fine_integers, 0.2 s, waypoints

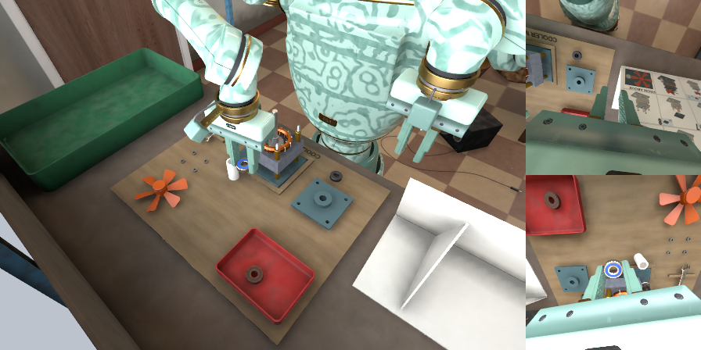R 512 24 948, 1 1 -100, 18 -98 0, 31. L 355 261 1010, 1 0 -100, -1 100 0, 21. Base. Camera 777 320 1375, -47 -44 -76, -66 75 -3
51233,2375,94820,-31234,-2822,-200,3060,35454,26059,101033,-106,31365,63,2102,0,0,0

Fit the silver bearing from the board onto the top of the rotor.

47593,2048,99267,-31263,-2824,-47,2077,35447,26067,101039,-108,31359,69,2102,0,-4,-2
